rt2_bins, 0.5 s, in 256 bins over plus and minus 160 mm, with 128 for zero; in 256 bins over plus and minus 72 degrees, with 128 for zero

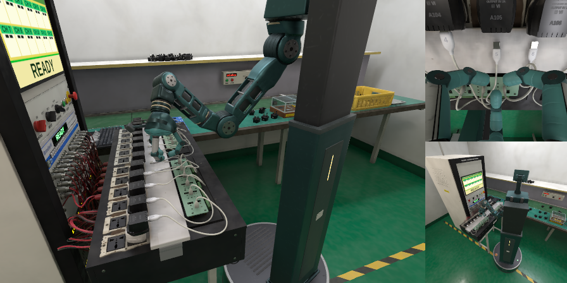R 155 464 182, -1 -1 -100, 65 -76 0, 23, tips 0 -20 137, 17 10 136, -17 10 136. Base. Camera -482 729 540, 74 -54 -41, -60 -80 -2

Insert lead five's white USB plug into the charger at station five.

0 132 139 99 124 134 129 215 128 128 128 128 128 128 128 128 128 128 128 128
